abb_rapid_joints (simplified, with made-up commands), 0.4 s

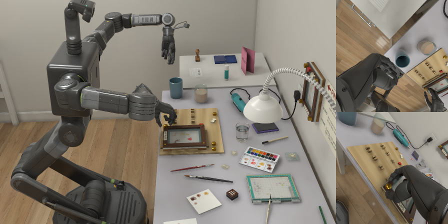R joints 98 26 -113 124 40 -67 90, 400 -8 62, 0 -1 -100, 91 42 -1, 32, tips 15 23 124, 24 71 125, 6 70 125, -10 40 66, -21 39 59. L joints 116 79 -109 87 119 -91 92, 421 401 202, -9 -88 -47, -5 -46 88, 23, tips 15 -27 124, 24 -66 125, 6 -66 125, -10 -40 66, -21 -39 59. Torso joints 231. Base. Camera 513 -1607 1117, -5 85 -53, 100 3 -5
T_ROB_R: MoveAbsJ [97.9,25.5,-112.9,124.5,39.6,-66.8,90.3], v10, fine, tool0;
T_ROB_R: g_MoveTo 32.4;
T_ROB_R: Set_thumb [15.5,23.0,124.3];
T_ROB_R: Set_index [23.8,70.7,125.4];
T_ROB_R: Set_middle [6.2,70.1,125.2];
T_ROB_R: Set_ring [-10.1,40.4,65.7];
T_ROB_R: Set_little [-21.1,39.2,59.2];
T_ROB_L: MoveAbsJ [116.4,79.3,-109.3,87.0,118.8,-90.5,91.5], v10, fine, tool0;
T_ROB_L: g_MoveTo 23.4;
T_ROB_L: Set_thumb [15.1,-27.5,124.2];
T_ROB_L: Set_index [23.6,-65.9,125.5];
T_ROB_L: Set_middle [6.2,-65.9,125.4];
T_ROB_L: Set_ring [-9.7,-40.0,65.8];
T_ROB_L: Set_little [-21.1,-39.4,59.2];
Set_torso [231.2];
Set_base [0.0,0.0,0.0];

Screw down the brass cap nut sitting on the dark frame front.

T_ROB_R: MoveAbsJ [108.1,28.9,-124.6,118.1,55.5,-29.3,47.7], v150, fine, tool0;
T_ROB_R: g_MoveTo 32.8;
T_ROB_R: Set_thumb [15.6,23.1,124.2];
T_ROB_R: Set_index [24.1,70.5,125.4];
T_ROB_R: Set_middle [6.2,69.6,125.2];
T_ROB_R: Set_ring [-10.1,40.9,65.1];
T_ROB_R: Set_little [-21.6,39.4,58.7];
T_ROB_L: MoveAbsJ [116.1,79.2,-109.5,86.9,118.8,-90.3,91.3], v10, fine, tool0;
T_ROB_L: g_MoveTo 23.5;
T_ROB_L: Set_thumb [15.3,-27.1,124.2];
T_ROB_L: Set_middle [6.2,-66.0,125.5];
T_ROB_L: Set_little [-21.7,-39.5,58.6];
Set_torso [232.3];
Set_base [0.1,0.0,0.0];
